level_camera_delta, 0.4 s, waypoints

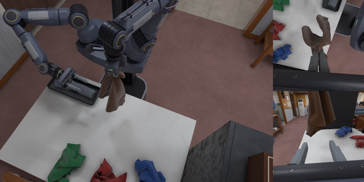R -256 936 529, 91 9 -41, -41 -5 -91, 52. L -56 688 449, 0 100 0, 19 0 98, 2. Base. Camera 1940, 4 88 47, 100 -5 0

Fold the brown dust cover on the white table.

R518493494493507504500 L505499511500475500498 B500500500
